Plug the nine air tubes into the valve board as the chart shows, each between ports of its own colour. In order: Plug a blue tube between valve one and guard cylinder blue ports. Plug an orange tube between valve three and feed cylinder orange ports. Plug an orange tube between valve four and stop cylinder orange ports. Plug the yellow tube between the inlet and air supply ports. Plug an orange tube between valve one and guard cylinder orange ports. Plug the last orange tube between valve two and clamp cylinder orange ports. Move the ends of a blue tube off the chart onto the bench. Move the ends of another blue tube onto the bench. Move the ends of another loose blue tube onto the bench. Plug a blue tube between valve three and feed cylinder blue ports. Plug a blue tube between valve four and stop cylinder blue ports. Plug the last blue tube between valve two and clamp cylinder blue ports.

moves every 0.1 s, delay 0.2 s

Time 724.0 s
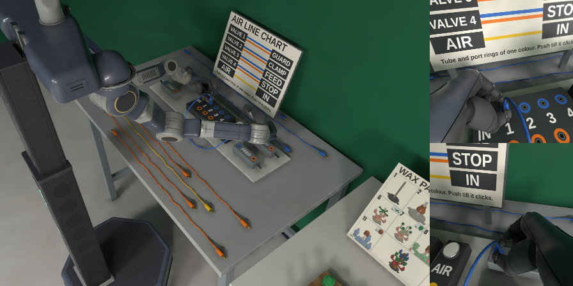C545 R544767535470581550585498553001t515537623i516560625m507545563r490543556l478542550e461719490 L496767591540583462426505433002t516465624i516441625m507455562r489457556l478458551e393729546

R498499500 Lt500488497
L499498500
Rt501512496i502487496m500500501
Rt502515494i503484494
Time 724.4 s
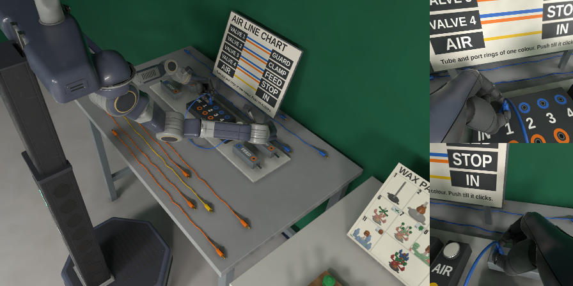C545 R544767535471581550585498553002t515536624i516561625m507545562r490543556l478542550e461719490 L496767591540583462426505433003t515466624i516441625m507455562r489457556l478458551e393729546

Rt502518493i503481493
Rt501514495i502485495 Lt500491497i501509497
R498498500t500504499i500495499 Lt500497499i500503499
Rt500499500i500501500 Lt500501500i500499500
Rt500497500i500502500 Lt500502500i500498500
Rt500496500i500503500 Lt500503500i500497500
Rt500495500i500504500 Lt500504500i499496500
Rt501493501i500506500m500500502r500498504l501498503 Lt500506500i499494500m500501505r500502504l501502504
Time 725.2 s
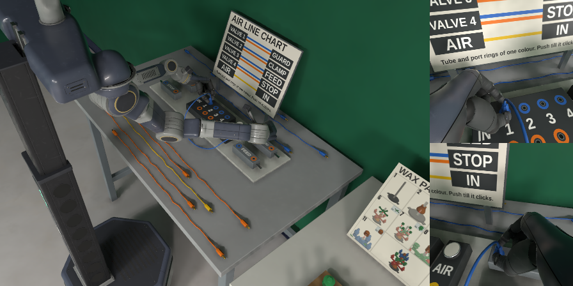C545 R543767535470581550585498553004t514535624i515563626m507545563r490543556l478542550e461719490 L496767591540583462426505433005t514468624i516439625m507455562r489457556l478458551e393729546

Rt501494501i500504500m500499507r500499504l500499503 Li500495500m500501504r500501504l500501503
Rm500500507r500498507l501498506 Lt501503500i500496500m500501508r500502507l501502506
Rt500497500m500500506l500499503 Lm500500504r500500504l500500503
Rr500500504l501498504 Lr500500504l500500503
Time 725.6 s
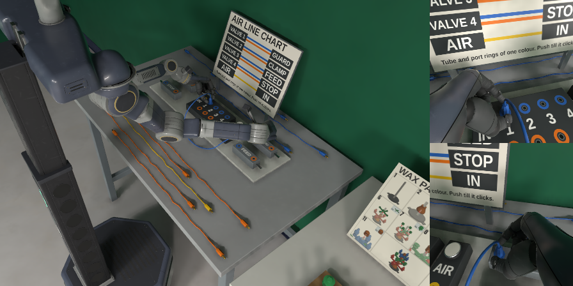C545 R543767535470581550585498553014t515528624i515569626m507544565r490541559l478541553e461719490 L496767591541583462426505433013t514473624i515434625m507456566r490459559l478460554e393729546

Rm500500502r500500502l501499503 Lt500501500m500500502r500500502l500500502
R499498500m499500502r500500502 L499499500501500500500r500500502
R499492499498500498500e499497505 L498493500502500501500m500500502
R500483497495500497500m500500502r500500502l500500501e497498506 L497485500504500503500m500500502r500500501l501500501
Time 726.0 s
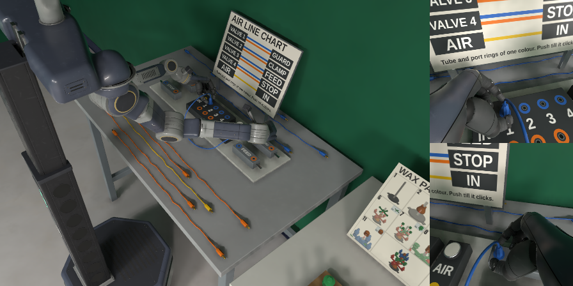C545 R543767535470581550585498553016t515525624i515569626m507544571r490541564l479539558e461719490 L496767591540583462426505433015t515474624i515431625m507457570r490459564l478460558e393729546

R501473494492500495500e496499505 L496476502507501506500m499500502r500501501
R500467490490499493500 L493468502510501509500m499500502
R498467482488499491500m500499501 L487467500512500511500m500500502r500501501l500501501
R495473472487499491500 L480472497512500511500
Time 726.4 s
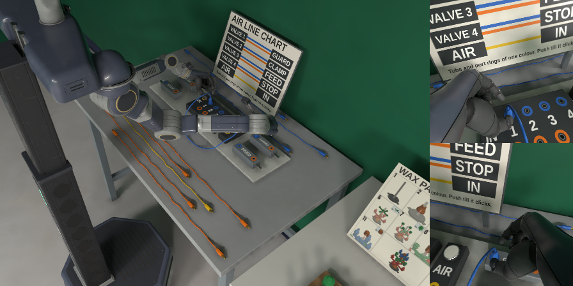C545 R544758533476587543585498553016t515525624i515569626m506544573r490541566l479539559e459719492 L494759592535588469425506434016t515475624i515431625m506457573r490459565l479460559e394729546

R491480462486499490500 L473479494512501511500
R488487456485499490500 L467485492513501512500
R487494454485499490500 L463491490513501513500
R487498453485499489500 L462496490513501512500
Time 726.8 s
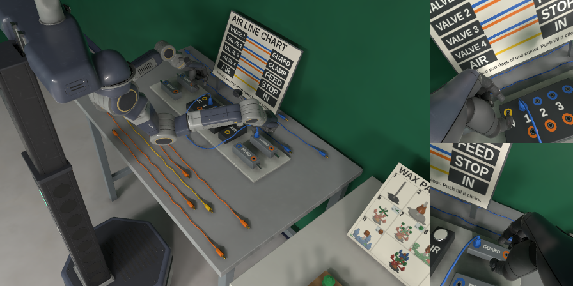C545 R542748518489597523584497554016t515525624i515569626m506543574r490541566l479539559e455722490 L484749591519597487424507435016t515475624i515431625m507457574r490460566l478461560e392729544

R487501452484499489500 L462499490513501512500
R488501453484499490500 L461501489513501513500
R488501453484500490500 L461503489513500513500
R487502452485500489500 L462503489513500512500
